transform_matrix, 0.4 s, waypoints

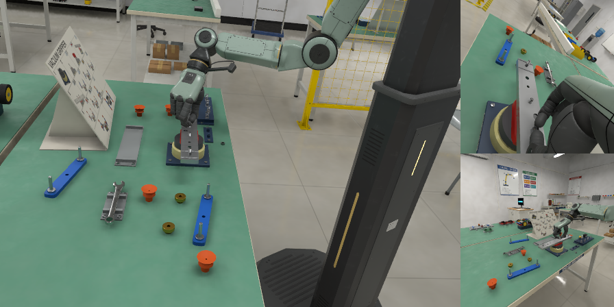R 326 418 892, -3 4 -100, -54 84 5, 0, tips 22 42 129, 24 68 131, 8 53 78, -13 50 69. Base. Camera -645 1004 1432, 69 -54 -48, -56 -82 11
matrix: -0.838 -0.545 -0.034 0.326 -0.546 0.837 0.038 0.418 0.008 0.050 -0.999 0.892; gripper: 0.000; thumb: 0.022 0.042 0.129; index: 0.024 0.068 0.131; middle: 0.008 0.053 0.078; ring: -0.013 0.050 0.069
base: 0.000 0.000 0.000

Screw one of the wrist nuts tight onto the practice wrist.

matrix: -0.999 -0.052 -0.003 0.327 -0.052 0.997 0.048 0.416 0.001 0.049 -0.999 0.890; thumb: 0.023 0.053 0.123; index: 0.026 0.056 0.125; middle: 0.008 0.054 0.076; ring: -0.013 0.051 0.068
